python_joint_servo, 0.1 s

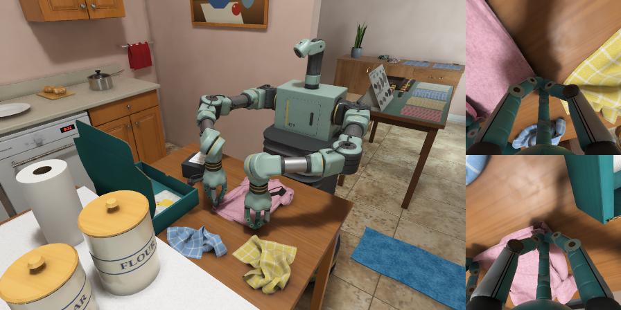R joints 97 15 -105 66 -108 97 -16, 609 -94 42, 0 0 -100, -82 -57 0, 0, tips 0 -5 148, 8 5 148, -7 6 148. L joints 88 16 -88 65 -128 110 101, 611 97 31, 0 0 -100, 5 100 0, 0, tips 0 3 146, 7 -4 149, -7 -3 148. Torso joints 253. Base. Camera 1215 463 710, -69 -53 -50, -61 80 -1
right.servo_j([1.699, 0.261, -1.826, 1.145, -1.885, 1.697, -0.274])
right.gripper.move(0.000)
right.move_thumb(0.000, -0.005, 0.148)
right.move_index(0.008, 0.005, 0.148)
right.move_middle(-0.007, 0.006, 0.148)
left.servo_j([1.544, 0.274, -1.540, 1.131, -2.231, 1.917, 1.763])
left.gripper.move(0.000)
left.move_thumb(0.000, 0.003, 0.146)
left.move_index(0.007, -0.004, 0.149)
left.move_middle(-0.007, -0.003, 0.148)
torso.move(0.253)
base.move(0.000, 0.000, 0.000)

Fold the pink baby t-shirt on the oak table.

right.servo_j([1.695, 0.229, -1.827, 1.129, -1.880, 1.693, -0.318])
right.gripper.move(0.049)
right.move_thumb(0.000, 0.027, 0.123)
right.move_index(-0.030, -0.018, 0.110)
right.move_middle(0.030, -0.018, 0.111)
left.servo_j([1.541, 0.274, -1.540, 1.129, -2.232, 1.915, 1.763])
left.gripper.move(0.052)
left.move_thumb(0.000, -0.026, 0.123)
left.move_index(-0.033, 0.020, 0.109)
left.move_middle(0.032, 0.018, 0.110)
